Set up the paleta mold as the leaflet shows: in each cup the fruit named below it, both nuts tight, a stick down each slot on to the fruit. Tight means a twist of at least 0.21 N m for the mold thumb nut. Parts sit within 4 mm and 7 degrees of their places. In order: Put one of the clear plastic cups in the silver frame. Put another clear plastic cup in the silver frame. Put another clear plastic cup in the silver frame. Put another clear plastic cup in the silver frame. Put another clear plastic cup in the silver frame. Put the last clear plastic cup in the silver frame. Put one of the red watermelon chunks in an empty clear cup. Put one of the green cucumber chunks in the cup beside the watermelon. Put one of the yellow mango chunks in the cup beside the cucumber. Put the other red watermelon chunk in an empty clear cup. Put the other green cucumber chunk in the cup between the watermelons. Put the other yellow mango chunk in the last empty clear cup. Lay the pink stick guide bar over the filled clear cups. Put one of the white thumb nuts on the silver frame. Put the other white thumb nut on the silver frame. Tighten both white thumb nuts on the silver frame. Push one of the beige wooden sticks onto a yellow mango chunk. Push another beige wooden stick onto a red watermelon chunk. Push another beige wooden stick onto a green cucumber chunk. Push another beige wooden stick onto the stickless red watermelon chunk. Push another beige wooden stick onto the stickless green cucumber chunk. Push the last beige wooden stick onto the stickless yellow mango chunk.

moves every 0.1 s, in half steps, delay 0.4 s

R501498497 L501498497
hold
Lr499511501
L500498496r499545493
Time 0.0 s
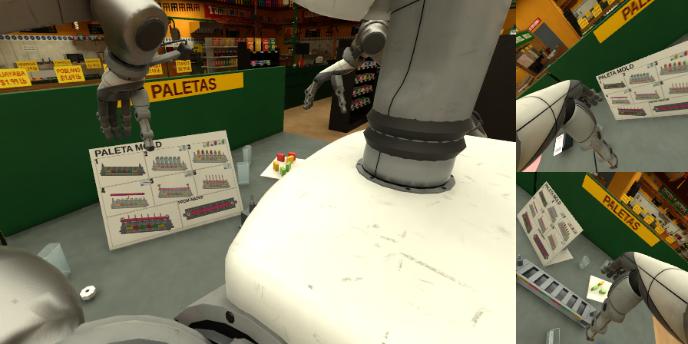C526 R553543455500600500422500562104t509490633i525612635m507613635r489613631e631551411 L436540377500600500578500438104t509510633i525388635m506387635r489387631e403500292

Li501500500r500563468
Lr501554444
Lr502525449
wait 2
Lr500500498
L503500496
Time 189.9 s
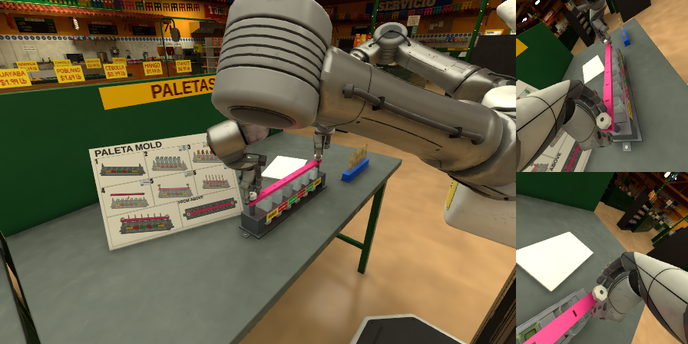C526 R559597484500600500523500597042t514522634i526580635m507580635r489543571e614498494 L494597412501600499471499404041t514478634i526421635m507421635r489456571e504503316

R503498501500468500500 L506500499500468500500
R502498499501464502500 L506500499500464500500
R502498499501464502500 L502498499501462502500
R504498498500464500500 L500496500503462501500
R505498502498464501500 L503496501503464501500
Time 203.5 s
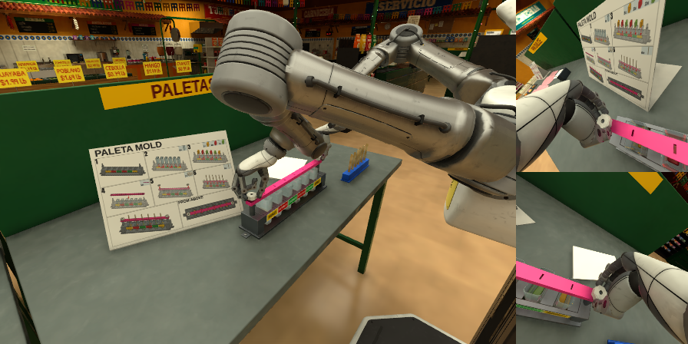C526 R560597485499600499452501588023t515531634i525571635m506570634r489544568e631497505 L494597413500600499600500498023t515470633i526431635m506430634r489457568e500505335

R500498500500570500500t500518495r500501497 L501498497504576498500t500486496m500508498r500499497
R500496500500538500500t500517495 L501498497502540499500t500487496
R500496500500524500500t500516495i498490497m500494498r500501499 L501498497502524499500t500487497i499507498m500507498r500499499
R500498500500520500500t500516496i498491498 L501498497502520499500t500487496r500498499
R500496500500518500500t500515496 L501500497500520500500t499487496
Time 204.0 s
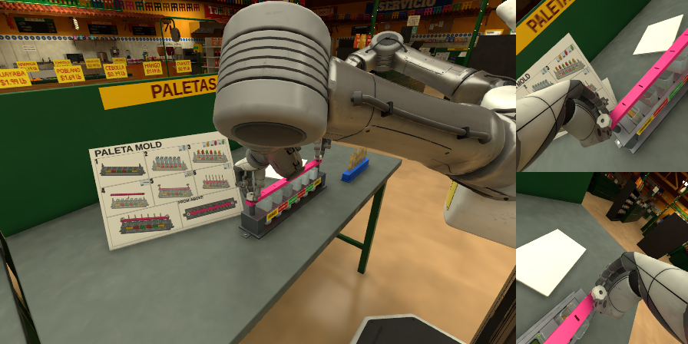C526 R560597484500600500548500588023t515532634i526571635m506570634r489545563e613505497 L494597412500600499545499411023t515469634i526431635m506430634r489456563e504506311

R500496500500518500500t499515496m500495499 L502500499499520498500t499488497i499507498
R500498500498520501500t499514496 L502498499499520498500t499487497m500508497e506460538
R500498500498520501500t499512496 L502500499498520501500t499486496i499508498
R500498500501520502500t499511497i499491498 L502500499498520501500t499488497i499507498
R500498500501520502500t498510497i499492498m500496498 L496498497498518501500t499490497i499506498m500506498e509458549
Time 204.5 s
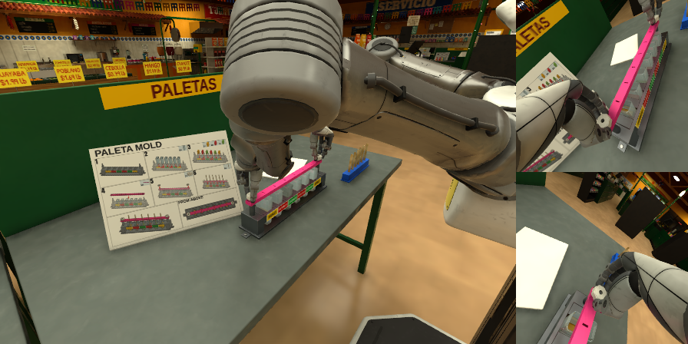C526 R560597484500600501570499572023t515531634i526571635m507570634r489546561e610508496 L494597412500600500518500402023t515469633i525430635m506429635r489453560e506502311

R500498500498520501500t498510498 L497498499498520501500t499488497m500507498e499492525
R500498500498528501500t498510497i499493498m500497499 L502500499498528501500t499487497i499508498m500508498
R500498500500534500500t498508498i499494499m500498500 L502500499498538501500t499486496m500509497
R499498498500538500500t498507498i499495499m500499500 L501498497499542498500t499485496
R500498500500538500500t498508498i499494498m500498499 L501498497499542498500t498486496m500508497
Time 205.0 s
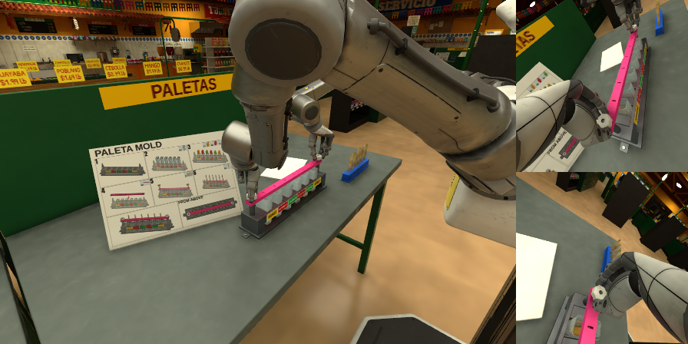C526 R560597484500600501582500557023t515531634i526571635m507570635r489546561e609510496 L494597412500600500499500400023t515469634i526430635m507429635r489453560e508491320

R503498501498538501500t498508498i499493498m500496499e496512502 L502498499499540498500t498487496
R503498501499552503500t497509498 L502500499499554498500t498489497i498507498m500508497
R502498499501578502500t498511497i499492498 L502500499498584501500t498489497
R502498499498598501500t498511497 L502498499497606499500t498489497
R503498501498606501500t498511497m500495498 L502498499499614498500t498488497e473546597
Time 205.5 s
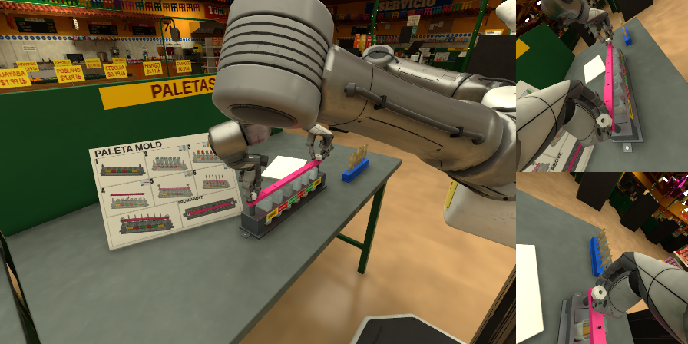C526 R559597485500600501596499529024t515531634i526572636m507571635r489546561e608514497 L494597412499600500465500406023t515469634i526430635m507429635r489453560e504504315

R503498501498606501500t497510498 L502498499499616498500t498488497
R504498500499606503500t497510498m500496499 L504498498497616499500t498487496e490526608
R504498500499598503500t497509498 L502498499496616500500t498487496
R504498498496582502500t497509497i499494498m500497499e558504531 L502498499496616502500t498487496e504508597
R504498498496556502500t497508498i499495499m500498500 L501498497498614501500t498486496
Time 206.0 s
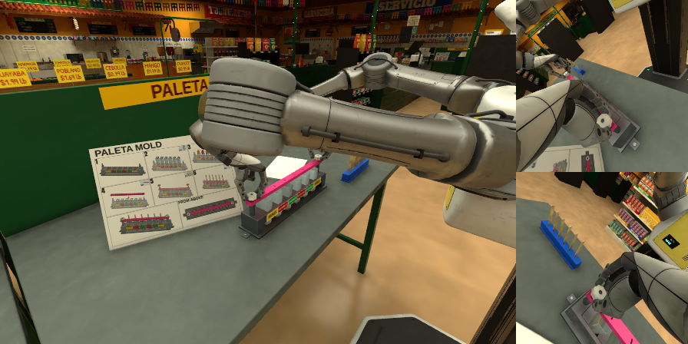C526 R559597485500600501589500455023t515531634i526571635m507570635r489546561e613521503 L494597412499600501408500460023t515469634i525430635m507429635r489453560e497516329

R504496498499526503500t497507498i499496499m500499500 L503496496496614502500t498485496e508502563
Rt497508498i499495499 L501496497496606502500t498484495
Rt497506499i499495499 L501496497496586502500t498484495
Rt498505499i499496499m500499499r500500502 L503496496499560503500t498484496e504498516
Rt498505499r500499503 L503496496499528503500t498484496
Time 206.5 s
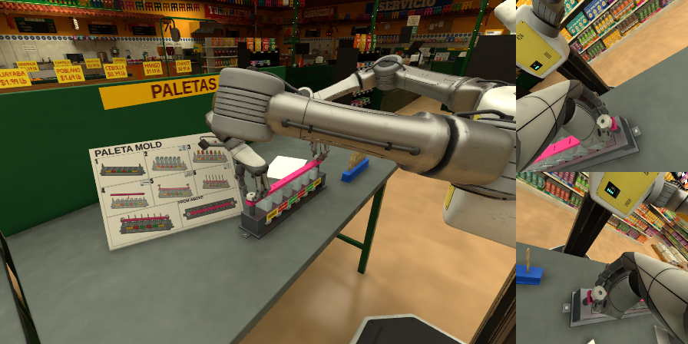C526 R559597485501600500529500404024t515530634i526570635m507569635r489546561e629522512 L494597412501600502422499563023t515470634i525431635m507430635r489453560e497520351

Rt498505499i499497500 Lt498484496
Rt498505499i499497499r500499502 Lt498484495
Rt498505499 Lt498484496
R502498499500498500500t499503499i500498499m500499500 Lt498491498i500503499m500503499
R502498499500496500500t500501500i501500500m500500501r500500499 L502496499500496500500t500499500i500501500m500501500
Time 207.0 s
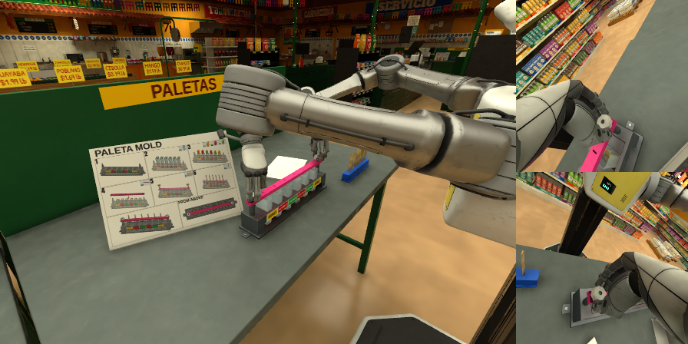C526 R559597485500600500526500403025t515530634i526570635m507570635r489546562e630522512 L494597412500600500479500598023t515471634i525431635m507430635r489453560e498519357

R504498498500494500500t500499500i500501500m500501500 L502496499500492500500t500501500i500499500m500499500
R503498496500490500500 L501496497501490502500
R502498499500478500500t500499500i499501500m500502499 L501496497501478502500i500499500m500499500
R502498499500456500500t500499500i500502500 L502498499500456500500t500501500i500498500m500499500
R501498497502432499500t499496500i500505500m500505500 L502498499500434500500t499504500i500495500m500496500
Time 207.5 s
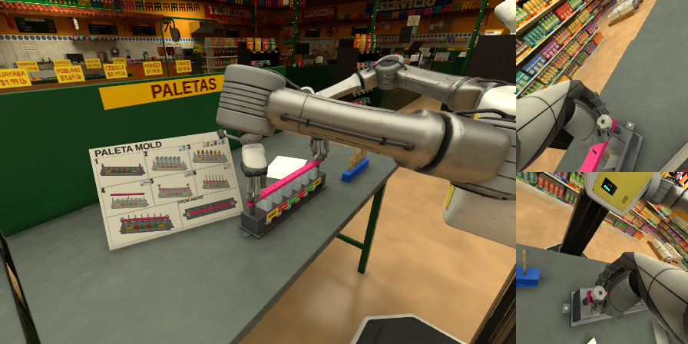C526 R559597485500600500528500404026t515529635i526571636m507570636r489545564e630522512 L494597412501600500478500597025t515472634i526431635m507430635r489453560e498519357

R501498497503408501500t499493499i500508500m500508500r500499504 L501500497500412500500t499507500i500490500m500492500r500502505e497502486
R501498497503394501500i500506500r500499506 L501500497500400500500t499505500i500492500r500503507
R501498497502388499500t500497500m500504500r500499506 L501496497502398499500r500503508
R501496497504388498500r500500504 L503496496502396499500i500499500r500501506e495496442
R503498496504388498500 L503498496502396499500r500501504
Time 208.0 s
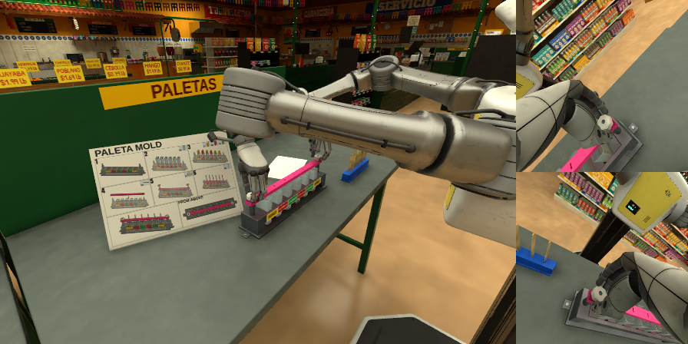C526 R559597485499600500565500424033t514526635i526575635m507574635r489545563e622522509 L494597412499600500440500580032t514475634i525427635m507426635r489453560e497520355

R504498498504388498500r500500502e477458469 L504496498502396499500e502486425
R502496499502386499500 L503496501503396501500
R503496501502388499500 L503496501503396501500r500500501e514476417
R504498500503388501500 L504498498503396501500t500499500
R504498500503392501500 L504496498503400501500e524462432
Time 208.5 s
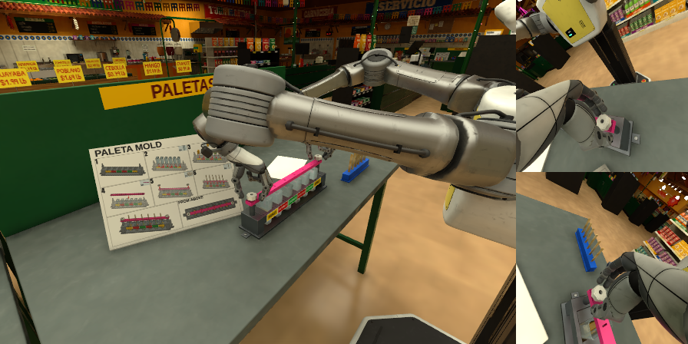C526 R559597484499600499598501518042t514521634i526580636m507580635r489544570e610517499 L494597412500600499400500495042t514479634i526420635m507420635r489457570e496518341

R503496501502402499500 L504498498503408501500
R503496501500410500500 L504498500503418501500e526444476
R504498500501434502500 L505498502503440501500
R504498500501458502500 L505496502504462503500
R502500499500470500500 L504498498502472504500
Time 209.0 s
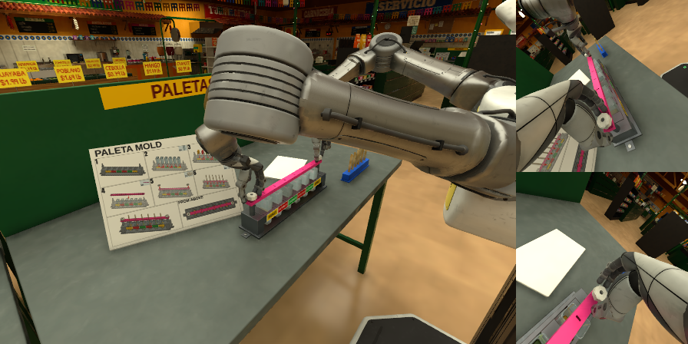C526 R559597484500600500534500594042t514522634i526580636m507580635r489544572e613504497 L493597412500600498447499415042t514478634i526420635m507420635r489457571e501509320

R502498499500472500500 L504498498501474502500e514460524
R503498501498472501500e520492508 L503496501501474502500e507482510
R504498500499472503500 L509498500500476500500
R504498498501474502500 L508500498500476500500
R502498499500470500500 L504500498501472502500
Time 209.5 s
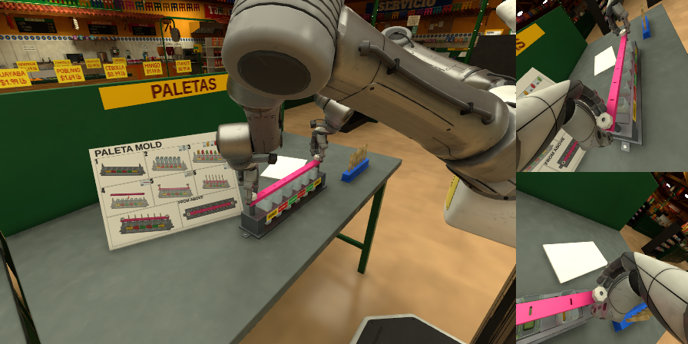C526 R559597484501600501484500599042t514522634i526580636m507580635r489544572e622500501 L493597412500600500491500400041t514478634i526420635m507420635r489457571e507495318

R501498502500446500500 L502500499501450502500
R504500500498420501500 L503498501503424501500e485556479
R507500501498404501500 L503494501503418501500
R507498501498394501500e587502530 L504494503503428501500
R505498502498400501500 L504498503501452502500
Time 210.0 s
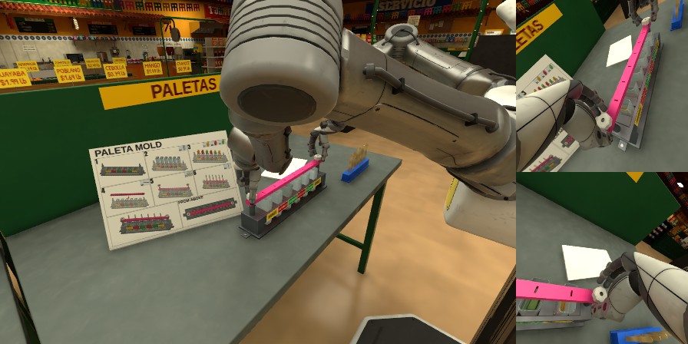C526 R559596484500600501455500589042t514522634i526580636m507580635r489544572e628498503 L494597412500600499518499402041t514478634i526420635m507420635r489457571e506500312

R501496502498420501500 L503500501501478502500
R498496501497450504500
R498496501497480504500 L501498497
hold
R504500498498500501500
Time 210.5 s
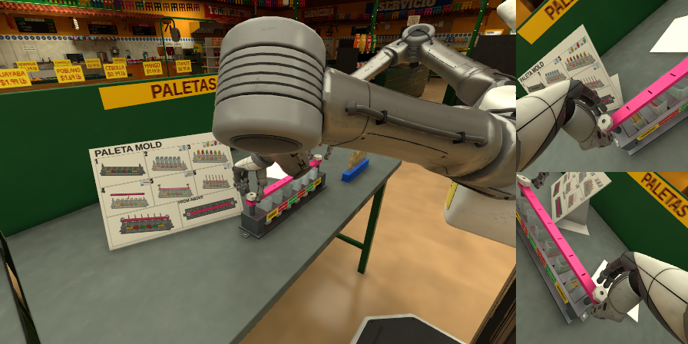C526 R560597484502600501402501521042t514522634i526580636m507580635r489544572e647497510 L494596412500600500571500429041t514478634i526420635m507420635r489457571e503509312

hold
R502498499
Rt501503500i500498500m500498500 Lt500498500i500501500m500502500
R502500499500502500500t501506500i500494500m500495500 L502500499500504500500t501495500i500505500m500505500
R502500499500506500500m500492500 L502500499500506500500i500508500m500508500
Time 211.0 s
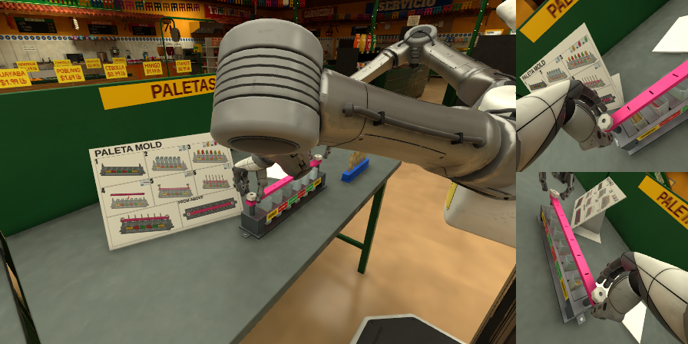C526 R559597485500600500400500505042t514522634i526580636m507580635r489544572e651498512 L494596412500600500571500430041t514478634i526420635m507420635r489457571e502509312

R501498497500506500500t501505500i500495500m500496500 L502498499500506500500t501496500i500504500m500505500
R504498498500506500500t500502500i500494500m500495500 L502498499500506500500t501496500i500504500m500505500
R504500498500510500500t500503499i500499500m500500499 L502498499500508500500i500504500
R502500499500518500500t501510498i499497499m500497499r500500498 L502498499500516500500t501496500
R502500499500536500500t501517496i499495498m500495498r500500497 L502498499500538500500t500496499i500501500
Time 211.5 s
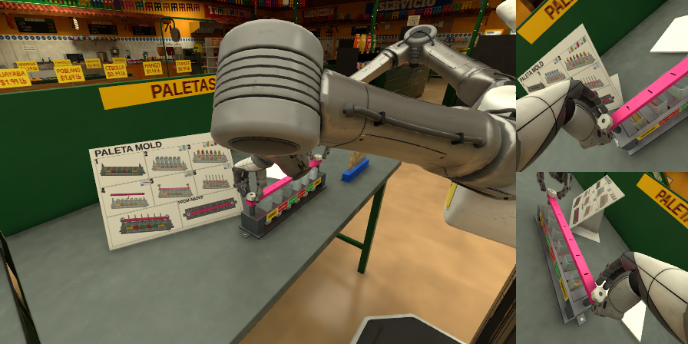C526 R559597485500600500400500508032t515526635i526575636m507574635r489544572e651498512 L494597412500600500569500428031t515474634i526426635m507426635r489457571e503509312

R501498497502556499500t501518495i499493498m500493498r500500497e466494490 L504500498500556500500t501491498i499502499m499504499r500500497
R501496497503568501500t501519494i499493498m499492497r500500497 L504500498499564498500t501486496i499505498m499506497
R499496498503572501500t501518494i499493498r500500497 L504500498499568498500t501486496i499507498m499507497r500500497e510450524
R499496498501570502500t501519494i499491498m499490497r500500497 L504500500500566500500t501485496i499509498m500508497r500500497
R500496500500554500500t501520494r500500497e446498478 L502498499500550500500t501484495i499510497m500509497r500500497e514424567
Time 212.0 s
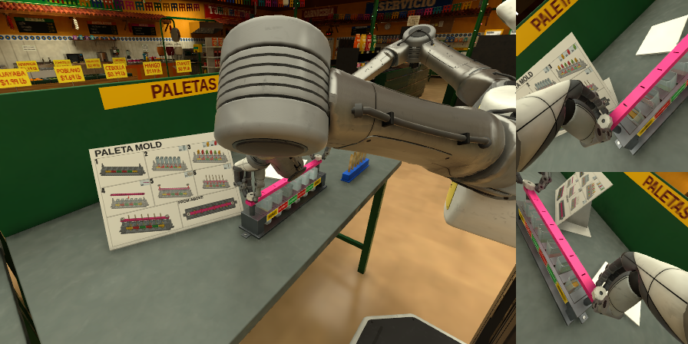C526 R560597485500600499405501530024t515530634i525570635m507571634r489544569e649498511 L494597412500600500551500414025t515470634i526428635m507429635r489457571e503509310

R500496500502536499500t501520494r500501497 L499496498500532500500t501482495i499511497m500510497r500500497e511446557
R502496499502528499500t501520494r500501497 L502498499499526503500t501482495r500499497
R502496499502528499500t501518495i499494498m500492497r500501497 L504498500499526503500t500482495r500499497
R499498498502528499500t501516495i499494498m500493497 L504498498497526499500t500483495r500499497
R501498497500528500500t501515496i499495499r500501498 L504498498497526499500t500484495i499509498m500508497
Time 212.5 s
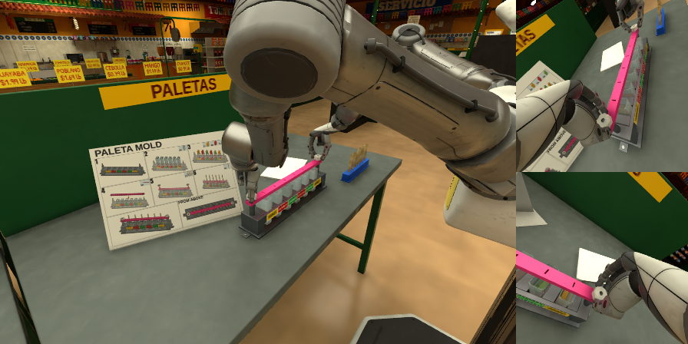C526 R559597485500600499437500577023t515530634i526569635m506570634r489544565e636497507 L494597412501600500499500400022t516468634i525429635m506430634r489457566e507495316

R502496499500528500500t500514496i499496499m500494498 L504498498498528501500t500486496i499508498m500507497r500499498
R502496499500536500500t500514497r499502499 L504498498498534501500t499487497m500506498
R502498499500564500500t500513497 L503498496497560499500t499488497i499507498r500498499e476548523
R500498500500592500500t500513497 L504498498499588498500t499489497
R500498500499606498500t500512497e434530471 L504498498501600497500t499491497e469552567
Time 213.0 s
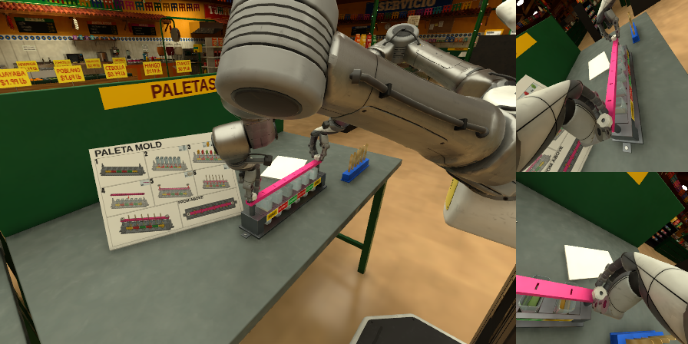C526 R559597485500600500459500591023t515531634i526569635m506571635r489545561e629497504 L494597412500600500475500403022t515468634i526429635m506431635r489455562e505500316

R502498499499612498500t500511497i499496499m501495498 L504498498499604498500t499491497i499507498m500506498
R504498498500612500500t500511497 L504498498497606499500t499491498e479538596
R504498498500612500500t500510497i500497499 L504498498497606499500t499490497
R504498498500612500500t499510497 L504498498498604501500t499487496i499508498m501507497e493522598
R504498498498612501500t499510497i499496499 L503498496498604501500t499487496
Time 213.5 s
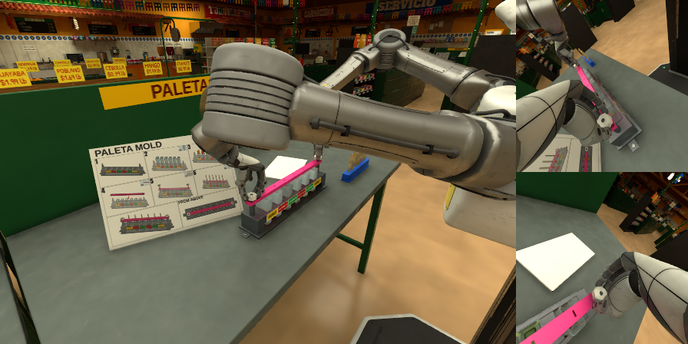C526 R559597485500600500533500594024t515530634i525570635m506571635r488547560e616502498 L494597412500600501418500443023t515469634i526428635m506430635r489453561e499512323

R504498498498610501500t500511497i499495499m499493498 L503498496496604502500t499486496e505506585
R504498498498610501500t500513496i499494498m499492497 L503498496496604502500t499485496e509496576
R503498496498610501500t500514496e523538528 L502496495499604503500t499484496
R501498497498610501500t500515496i499493498m500491497 L500496496499602503500t499484496
R501498497499610503500t500516496 L500496496498586501500t499484496
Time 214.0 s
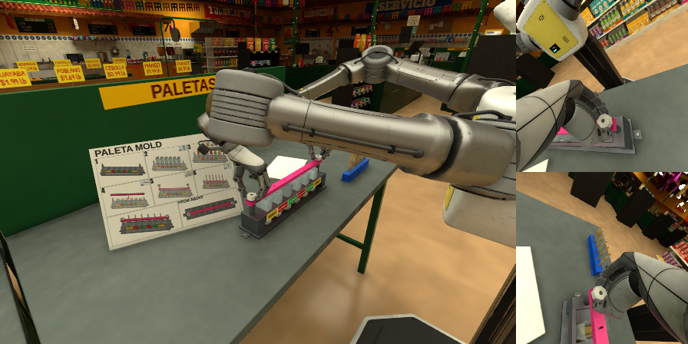C526 R559597485500600501599500517024t515531634i526570635m507572635r488547560e609514497 L494597413501600501408500539023t515469634i525430635m507431635r489453561e496519345

R501498497499608503500t500517496 L501498497498566501500t499485496e503502519
R501496497498592501500t500517496 L501498497499538503500t499486496i499506498m500505498
R501496497498570501500t500516496 Lt498487497i499505499
R501498497499538503500t500514496i498495499m499492497 Lt498487497
R501498497499512503500t500512497m499493498 Lt498488497
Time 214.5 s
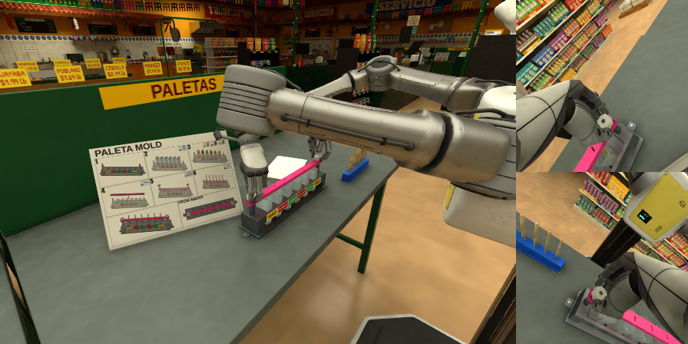C526 R560597485500600501563501423023t515531634i526569635m507571635r488547560e618522506 L494597413501600500474500596023t515470634i525430635m507431635r489453561e498519357

Rt500510497i499496499m500494498 Lt498488497i499505499m500504499
Rt500510497i499497499 Lt498489497i499504499
Rt500507498i500498499m500496498 Lt498492498i500503499m500503499
R501496497500496500500t500503500i500499500m499499500 L498498496500496500500t499497499i500501499m500501499
R501496497500494500500t500500501i500500501m499500500 L498496496500494500500t500501500i500499500m500500499
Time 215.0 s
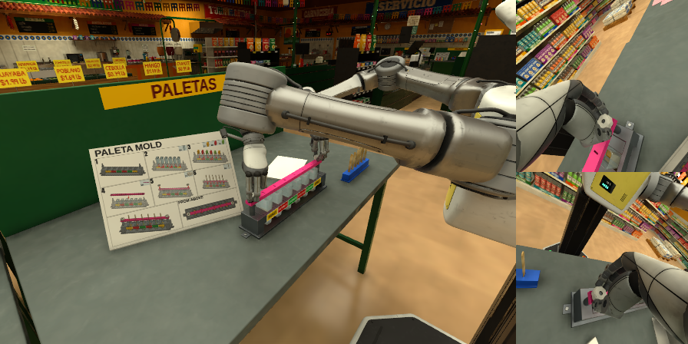C526 R560597485500600500525500403024t515530634i525570635m507571635r488547560e630523513 L494597413500600500484500599023t515470634i525430635m507431635r489453561e498518357

R498496496500490500500t500499500i500501500m500501500 L501496497502490499500m500499500
R500498496500482500500 L501498497502482499500i500499500
R501498497501464502500t500500499i500501499m500501499e461496481 L501500497500464500500t500501500i500499500m500499500
R501498497503442501500t500498500i499503500m500503500 L501498497500442500500t500502500i500497500m500497500
R501500497502418499500t499494499i500507500m500507500r500499503 L501498497501416502500t499506499i500493500m500493500r500501503e497504490
R501498497502400499500t499494500i500508501m500507501r501497507 L501498497501394502500t499507499i500493500m500492500r500501506
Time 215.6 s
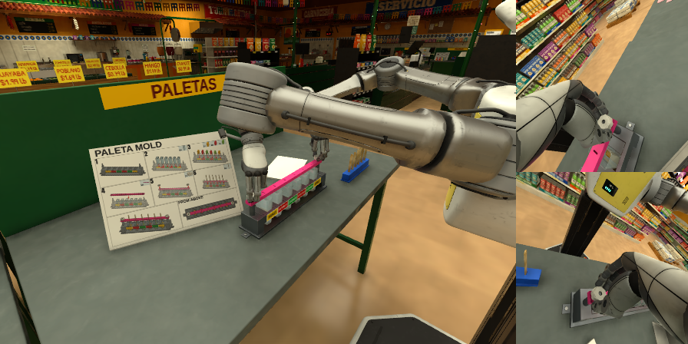C526 R559597485500600500530500405027t515528635i526571635m507572635r488547560e629523513 L494597412500600500479500598027t515473634i525429635m507430635r489453561e498518357

R501498497502392499500r501497507 L502498499502386499500t499504500e495496460
R503498496504390498500i500502500r500498507 L502498499504384498500t500501500r500501506
R504496498504390498500 L504496498502384499500r500502505e497492428
R504496498504390498500r500500503 L504496498502384499500t500499500r500502504
R504498500504390498500 L502496499503384501500e508480409
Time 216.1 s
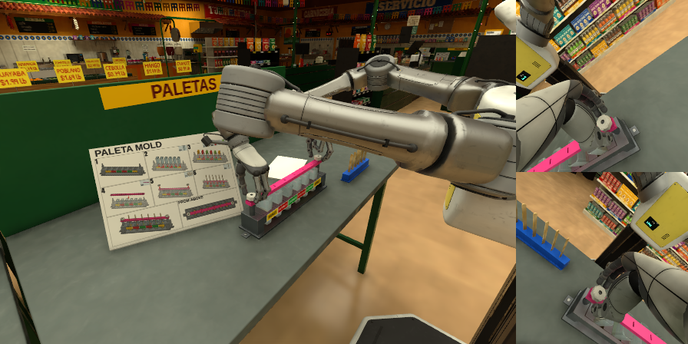C526 R559597485499600499584501446040t514522634i526578636m507579635r489545565e617522505 L494597412499600499419500559041t514479634i525422635m507422635r489454565e497519353

R503498501502390499500 L504496498503384501500r500500501
R504498503502390499500r500500501e508456489 L504496500504382500500e523462412
R504496500504396498500 L504496500504390500500
R504496500502422499500 L504494500504418500500
R503498501502450499500 L505496502504446500500e516466487
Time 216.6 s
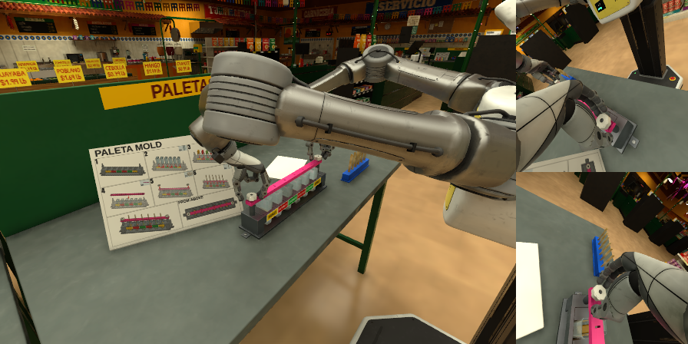C526 R559597484499600499589501545042t514521634i526579635m507580636r489544571e609513497 L494597412499600498410498456041t514479634i525421635m507421635r489457571e497514332

R502500504503462501500 L504498503503460501500
R502500504500466500500 L504498503501462502500
R504498500500466500500 L503498501501462502500
R504496498501466502500 L503496501501464502500e524434546
R504496498501472502500 L503496501501470502500e514460527
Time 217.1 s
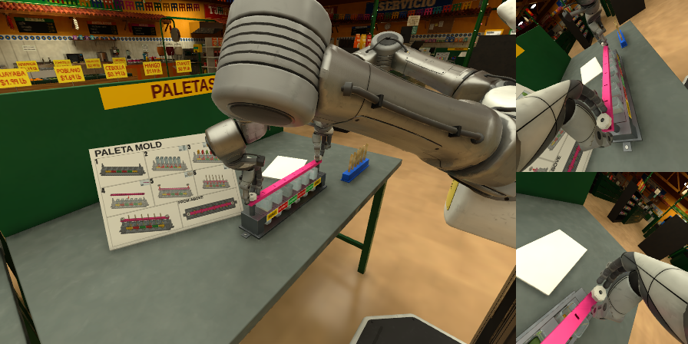C526 R559597484500600500535500593042t514521634i526579635m507580636r489544571e613504497 L494597412500600499468499405041t514479634i525421635m507421635r489456571e504503317

R503498501500478500500 L507496501502476499500e498508487
R502500499500482500500 L510500497502480499500e486544460
R502498499500482500500 L503502496503482501500e485554456
R504498498500482500500 L502498499503482501500
R503498501500482500500 L503496501501480502500
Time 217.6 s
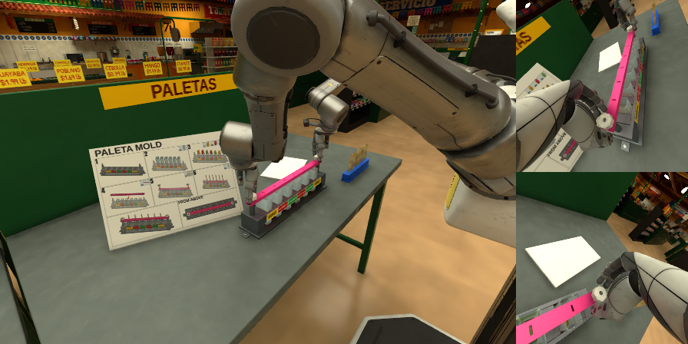C526 R559597484500600500506500600042t514521634i526579635m507580636r489544571e618501499 L494597412500600499499499400041t514479634i525421635m507421635r489456571e509489322

R504498503500482500500 L503496501501480502500
R503498501500482500500 L503498501500482500500
R504500498498482501500 L503498501500482500500
R504500500499482503500 L502498499500480500500
R503498501501484502500 L504498498502480499500
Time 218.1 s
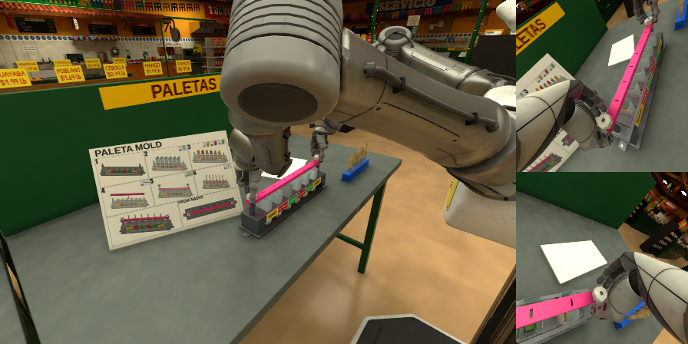C526 R559597484500600501489500599042t514521634i526579635m507580636r489544571e621500500 L494597412500600500518500402041t514479634i525421635m507421635r489456571e506500312

R503498501500480500500 L504498500501480502500
R504498498500448500500 L503498501501464502500
R503498501500412500500e572492531 L503498501500450500500
R505498502500396500500 L505498502500464500500
R505498502498394501500 L505496502501486502500
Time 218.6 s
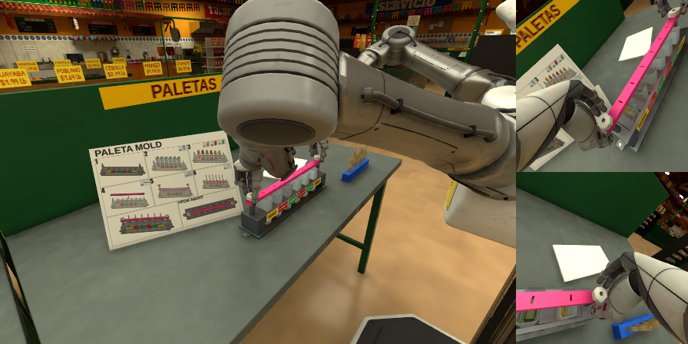C526 R559597485500600500472499596042t514521634i526579635m507580636r489544571e625499502 L494597412500600500536500407041t514479634i525421635m507421635r489456571e505505309

R504498500498408501500e573504524
R502496499499428503500
R500496500497458504500
hold
R503498501498498501500
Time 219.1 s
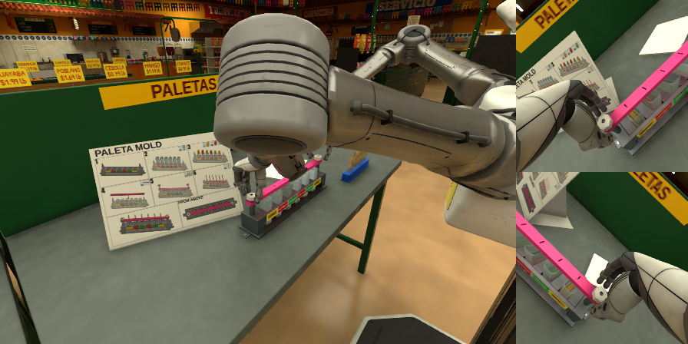C526 R560597485501600501410501543042t514521634i526579635m507580636r489544571e643498510 L494597412500600500560500420041t514479634i525421635m507421635r489456571e503509310

hold
hold
R502500499500502500500t500502500i500499500m500498500 L502500499500502500500t500499500m500501500
R502500499500504500500t501505500i500495500m500495500 L502500499500504500500t501496500i500504500m500504500
R502500499500506500500t501505500m500495500 L502500499500506500500t501492500i500507500m500508500
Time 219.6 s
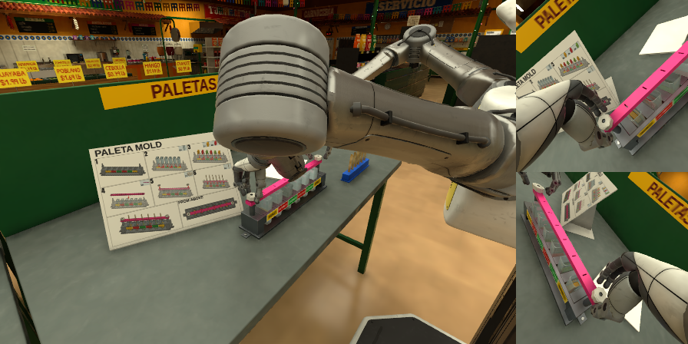C526 R559597485500600500402500518042t514521634i526579635m507580636r489544571e650498511 L494597412500600500559500420041t514479634i525421635m507421635r489456571e503509310

R502498499500506500500t501505500i500495500m500495500 L502498499500506500500t501491500m500504500
R502498499500510500500t501505500i500495500m500495500 L502498499500508500500t501497500i500504500m500504500
R504498498500516500500t500501500i500495500m500495500 L504498498500516500500t500501500i500504500m500503500
R504498498500534500500t500505499i500499500m500498499r500500499 L502498499500536500500t500496499i500502500r500500499
R501498497500552500500t501512497i499497499m500497498r500500497 L502498499500552500500t500492498i500503499m499504499r500500497
R499498498501550502500t502519494i499494497m500493496e458498488 L504498498500550500500t501489497i499504498m499504498e505480509
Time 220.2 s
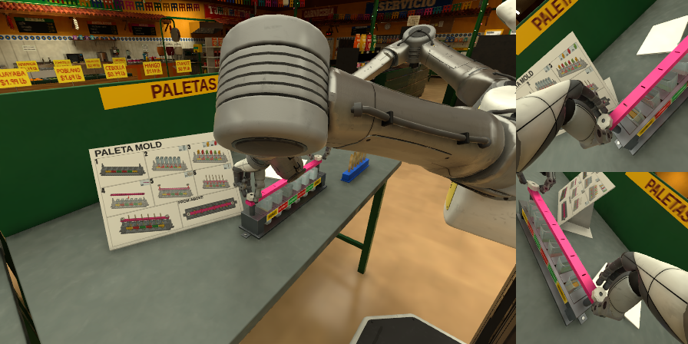C526 R559597485500600500402500522032t515526634i526574635m507574636r489544571e649498511 L494597412500600500556500417029t515472634i525427635m507427635r489456571e504509310

R502498499503540501500t501519494i499493497m500492496r500500497 L503498501500542500500t500489497i499505498m500505498r500500497
R502498499502536499500t501520494i499492498m500490497r500500497 L503498501500538500500t500489497i499507498m500505498r500500497
R500498500500534500500t501519495r500500497 L503496501500536500500t500487497i499508498m500506498r500500497e506456542
R500496500501534502500t501518495r500500497 L502496499498534501500t500485496i499509498m500507497r500500497e505460545
R502498499502536499500t501519494r500501497 L502496499498534501500t500484495r500499497e497488529
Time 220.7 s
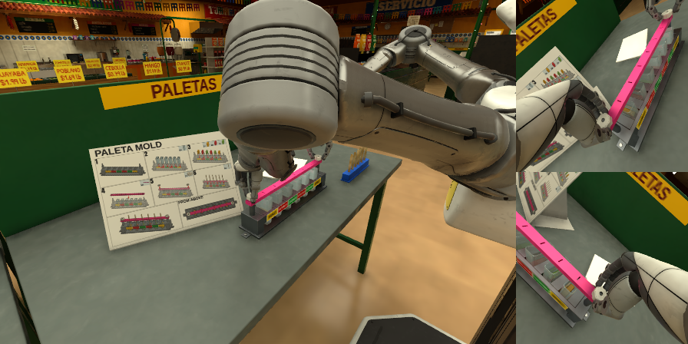C526 R559597485500600499415500553024t515530634i525569635m507571635r489544569e643498510 L494597412500600500525500403024t515469633i526428635m506429635r489456569e505506309

R502498499502542499500t501518495i499494498r500501497 L503498501498544501500t500483495i499511497m500509497r500499497
R502498499500550500500t501516496m499492497r500501497 L504498498498554501500t500483495r500499497
R502498499500556500500t501515496i499495499r500501497 L504496498499560498500t500483495
R502498499500562500500t500514496 L504496500499566498500t500483495r500499498
R502498499500580500500t500514496r500501499e435516470 L506498499497586499500t500483495i498511497e472550550
